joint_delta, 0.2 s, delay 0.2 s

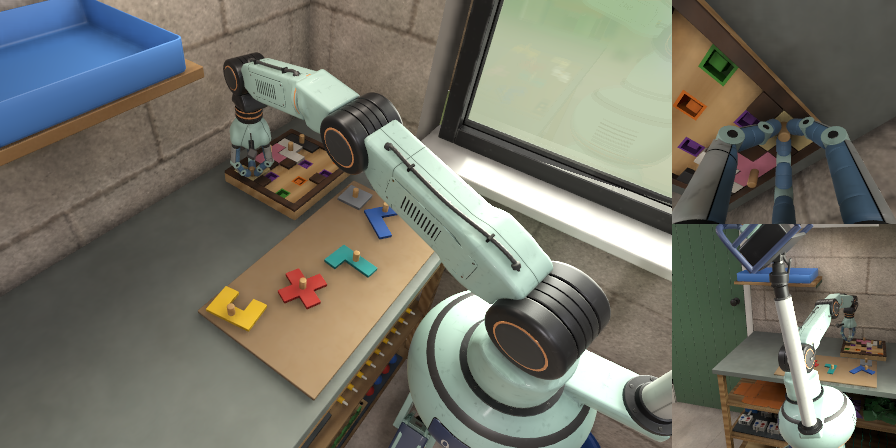R joints 108 71 36 10 74 -32, -254 -683 52, -2 -4 -100, 20 -98 3, 9, tips 0 -12 146, 11 6 146, -11 6 146. Torso joints 196. Base. Camera 430 -88 737, -64 -33 -69, -51 86 7

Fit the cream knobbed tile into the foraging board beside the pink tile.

R500500501500499500509t500496500i504502500m496502500 B500500500
